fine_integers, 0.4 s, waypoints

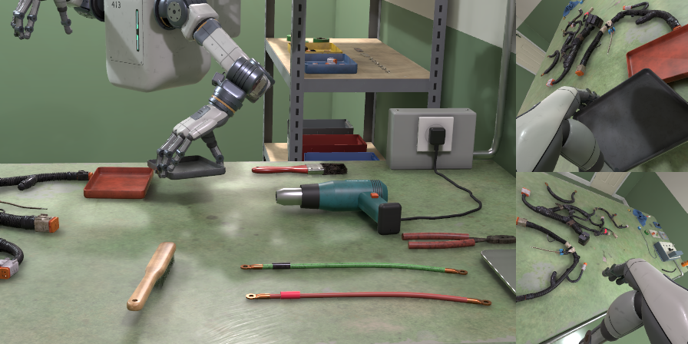R 400 78 323, 0 0 -100, 100 0 0, 96, tips 15 -12 123, 21 106 124, 4 106 125, -13 107 122, -28 104 102. L 373 503 77, 3 -2 -100, -89 45 -4, 96, tips 16 19 120, 21 -113 121, 4 -112 123, -13 -112 119, -28 -103 103. Camera 1581 1704 570, -73 -62 -28, -65 76 1
39976,7822,32291,-22232,-22195,10,9600,1492,-1201,12307,2112,10562,12425,393,10631,12533,-1256,10666,12164,-2816,10434,10224,37331,50316,7746,-16359,26603,-531,9600,1623,1890,11969,2127,-11312,12082,360,-11169,12275,-1261,-11157,11900,-2812,-10309,10298

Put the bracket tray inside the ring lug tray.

39982,7811,32278,-22235,-22192,4,9600,1492,-1200,12307,2113,10562,12425,393,10631,12533,-1256,10666,12164,-2816,10434,10224,39535,40946,8813,-13361,27730,-884,9600,1323,-9,12369,2027,-9312,12682,403,-10389,12379,-1224,-10609,12060,-2814,-10348,10256
